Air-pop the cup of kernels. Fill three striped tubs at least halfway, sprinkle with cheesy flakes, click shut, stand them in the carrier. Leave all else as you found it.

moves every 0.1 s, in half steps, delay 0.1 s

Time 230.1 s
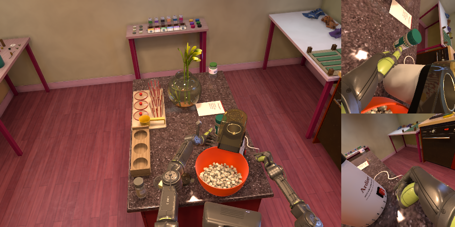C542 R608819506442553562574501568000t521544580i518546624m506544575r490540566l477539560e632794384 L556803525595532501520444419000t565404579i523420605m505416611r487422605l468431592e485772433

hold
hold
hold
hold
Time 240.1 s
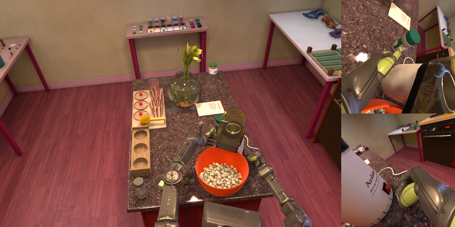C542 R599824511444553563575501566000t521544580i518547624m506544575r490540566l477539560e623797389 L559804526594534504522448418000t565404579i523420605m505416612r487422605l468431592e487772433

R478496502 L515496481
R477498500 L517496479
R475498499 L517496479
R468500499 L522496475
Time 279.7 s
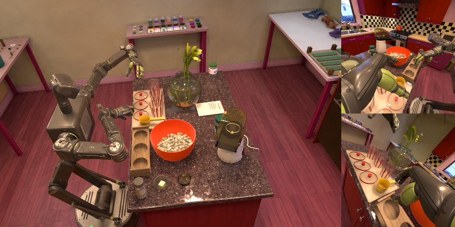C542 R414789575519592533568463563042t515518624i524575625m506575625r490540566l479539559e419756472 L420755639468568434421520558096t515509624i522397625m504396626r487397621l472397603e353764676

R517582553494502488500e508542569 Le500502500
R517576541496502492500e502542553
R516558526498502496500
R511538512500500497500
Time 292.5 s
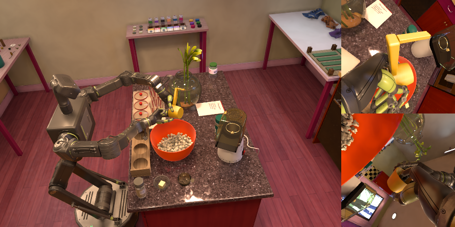C542 R487768543598487484518509598029t515526624i523570625m506570625r490540566l479539559e412739462 L493766553528550418450435443068t515493625i521411626m504410625r487409622l473413610e412751628

Rt500499500
R490498500t500493500i501505500m500506500
R473500503
R453502501502500501500t500495500
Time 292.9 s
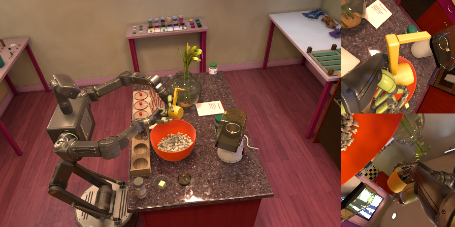C542 R486768543598487484518509598033t515523624i523571625m506571625r490540566l479539559e412739462 L493766553528550418450435443068t515493625i521411626m504410626r487409622l473413610e412751628

R432504496504500505500e492490490
R425504482508502513500e486488475
R428502460512502521500e474488453
R435498442518502527500e463490435
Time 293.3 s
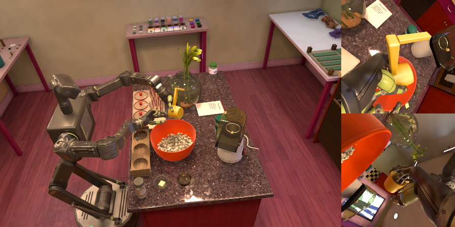C542 R474770542598492483517507598042t515519624i524575625m506576625r490540566l479539559e410738459 L493766554528550418450435443068t514493625i521411626m504410626r487409622l473413610e412751628

R438496435521502529500e452490425
R441496432523504530500
R442496433520504531500
R444496434520504531500
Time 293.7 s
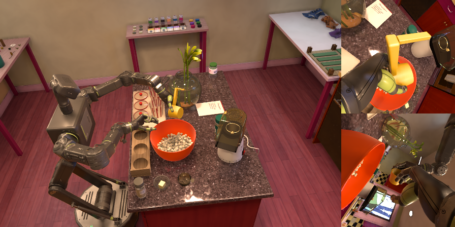C542 R460771529597516482518497598042t515519624i524575625m506576625r490540566l479539559e400736443 L493766553528550418450435443068t514493625i521411626m504410626r487409622l473413610e412751628

R445496435520502531500
R455498446516502526500
R466498461512502518500
R479498481506502509500e471500479
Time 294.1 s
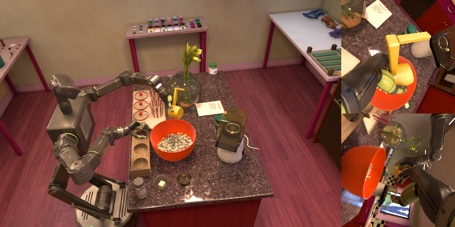C542 R449771515591539485521487597042t515519624i524575625m506576625r490540566l479539559e385737427 L492766553528550418450435443068t514493625i521411626m504410626r487409622l473413610e412751627

R492498494502500504500
hold
hold
hold
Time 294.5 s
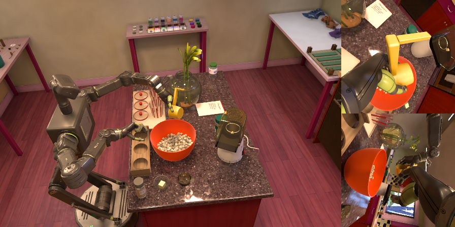C542 R446772513589543486522485596042t515519624i524575625m506576625r490540566l479539559e380738424 L493766553528550418450435443068t514493625i521411626m504410626r487409622l473413610e413751627

hold
hold
R498498503 Lt501473497r500505500
hold
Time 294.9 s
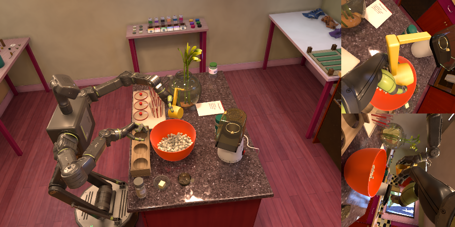C542 R446772513589543486522485596042t515519624i524575625m506576625r490540566l479539559e380738424 L493766553528550418450435443068t514493625i521411626m504410626r487409622l473413610e413751627

hold
hold
R500494483504502505500 L496502492504508498500
R500490461506502512500 L494506484507516493500
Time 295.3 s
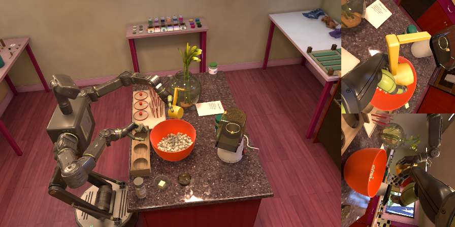C542 R446772513589543486522485596042t515519624i524575625m506576625r490540566l479539559e381738424 L493766553528550418450435443068t515493625i521411626m504410626r487409622l473413610e413751627

R503486436511502520500 L494510474510522490500
R507480420517504524500 L493512468514528488500
R508478413520504527500 L491512464515532486500e507500483
R508480415518504527500e442542471 L491512464515532486500
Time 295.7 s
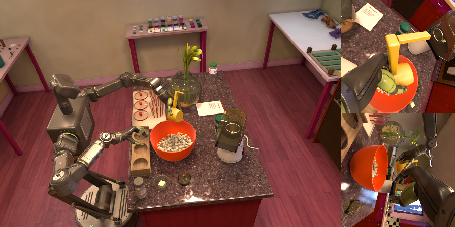C542 R447770500582556488527481594042t515519624i524575625m506576625r490540566l479539559e367742416 L492768548519555418437443448068t515493625i521411626m504410626r487409622l473413610e414752625

R507482434514502522500 L494512467515532486500
R504488456510502517500 L494516467514532488500
R500492478 L493514468514532488500
R498498496500500503500 L493512468515530486500
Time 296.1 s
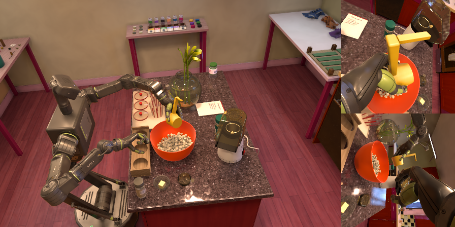C542 R449767486572569494532474591042t515519624i524575625m506576625r490540566l479539559e357750411 L490772540505562422420455460068t515493625i521411626m504410626r487409622l473413610e415753621

R495498504 L490512466513530485500
L490514466514532488500
L491512464514532488500
L491512464515532486500
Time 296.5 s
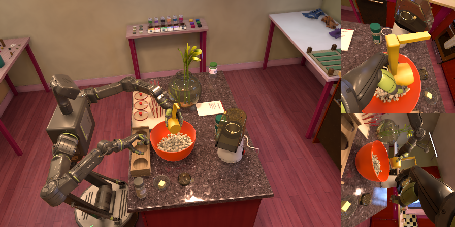C542 R449767485571570495532474591042t515519624i524575625m506576625r490540566l479539559e357750411 L488776533493571430408468476068t515493625i521411626m504410626r487409622l473413610e417755616

L491514464515530486500
L491514464514530488500
R498498503 L490518466512530489500
L492526470510528490500
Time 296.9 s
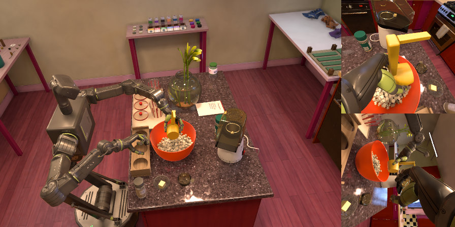C542 R449767485571570495532474591042t515519624i524575625m506576625r490540566l479539559e357750411 L486780524485579440402479496068t515493625i521411626m504410626r487409622l473413610e418756608

L493552478503522500500e506522475
L496578485496514509500
L499592494492508514500
L498592499490506515500t502473497i499515499r501505500
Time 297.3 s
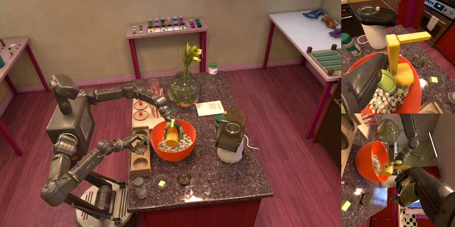C542 R449767485571570495532474591042t515519624i524575625m506576625r490540566l479539559e357750411 L485791519476581446403479512068t515493625i521411626m504410626r487409622l473413610e419761603

L497578508491504513500
L497566515493504510500
L498554520493504507500
L497550525494504508500t501469496i500517500m500510499r500504500l499502499
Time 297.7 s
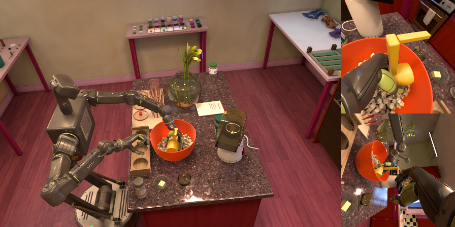C542 R449767485571570495532475591042t515519624i524575625m506576625r490540566l479539559e357750411 L485809519466574442406470518068t516493625i521411625m504410626r488409622l473413610e419773602

L497542532
L498532535502502501500
L499518526503502500500
L498506510
